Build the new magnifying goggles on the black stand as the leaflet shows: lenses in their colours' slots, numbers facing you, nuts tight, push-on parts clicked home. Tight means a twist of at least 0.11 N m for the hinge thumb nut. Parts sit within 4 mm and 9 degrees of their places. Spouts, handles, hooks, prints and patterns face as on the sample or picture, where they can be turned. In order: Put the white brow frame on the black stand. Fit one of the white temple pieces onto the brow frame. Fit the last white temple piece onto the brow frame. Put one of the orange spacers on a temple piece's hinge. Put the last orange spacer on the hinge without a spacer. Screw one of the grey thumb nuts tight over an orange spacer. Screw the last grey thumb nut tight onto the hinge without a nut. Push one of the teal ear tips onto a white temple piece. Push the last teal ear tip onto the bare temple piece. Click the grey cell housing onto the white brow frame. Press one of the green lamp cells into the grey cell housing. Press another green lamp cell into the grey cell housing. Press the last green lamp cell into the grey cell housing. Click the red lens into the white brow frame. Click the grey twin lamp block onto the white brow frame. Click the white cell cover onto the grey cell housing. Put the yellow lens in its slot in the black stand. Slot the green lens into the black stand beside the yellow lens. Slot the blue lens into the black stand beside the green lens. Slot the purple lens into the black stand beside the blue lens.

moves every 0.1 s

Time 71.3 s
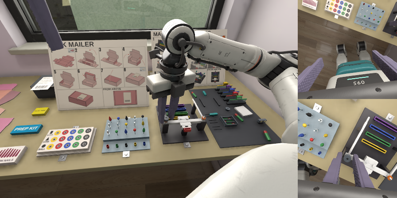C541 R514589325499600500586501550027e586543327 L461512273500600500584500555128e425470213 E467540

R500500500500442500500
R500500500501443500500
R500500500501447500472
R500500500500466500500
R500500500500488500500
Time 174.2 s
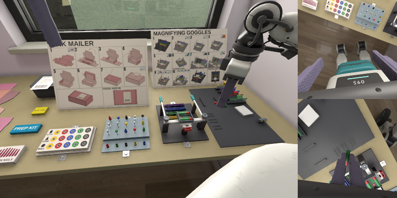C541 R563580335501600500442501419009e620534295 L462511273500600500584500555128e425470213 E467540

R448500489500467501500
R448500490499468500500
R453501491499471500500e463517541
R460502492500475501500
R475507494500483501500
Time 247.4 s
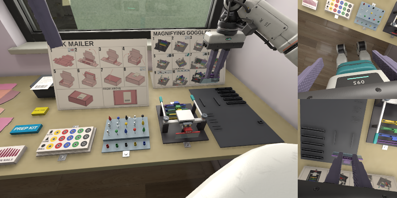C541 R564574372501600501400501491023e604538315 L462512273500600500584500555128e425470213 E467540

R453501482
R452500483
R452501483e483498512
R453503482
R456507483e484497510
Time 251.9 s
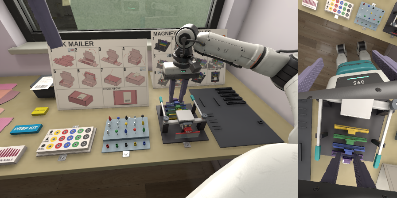C541 R529596359500600501400500491032e594542323 L462512273500600500584500555128e425470213 E467540

R500475500
R500467499
R502462491
R505464481500500500540
R509472470500500499540
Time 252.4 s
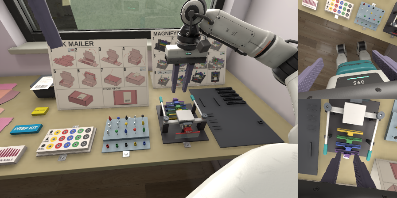C541 R530578355499600501400499491032e593538323 L461512273500600500584500555128e425470213 E467540

R511480461499500499540
R512485460499500500540
R511488464499500500540
R507492473499500500531
R504495483
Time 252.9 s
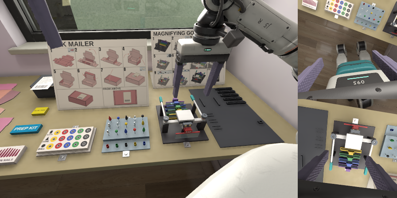C541 R535570336500600501400500491100e600536318 L462512273500600500584500555128e425470213 E467540

R502498492
hold
R500500499
hold
hold
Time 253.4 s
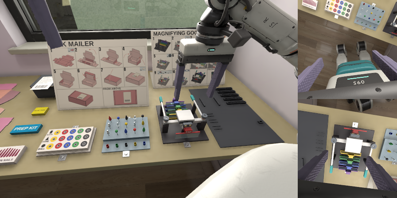C541 R536569334500600500400500491100e601536317 L462512273500600500584500555128e425470213 E467540

hold
hold
hold
hold
hold
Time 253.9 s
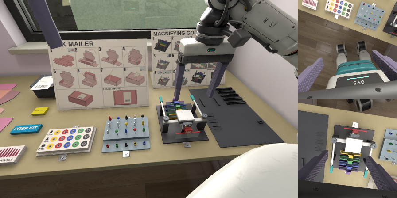C541 R536569334500600500400500491100e601536317 L462512273500600500584500555128e425470213 E467540

done
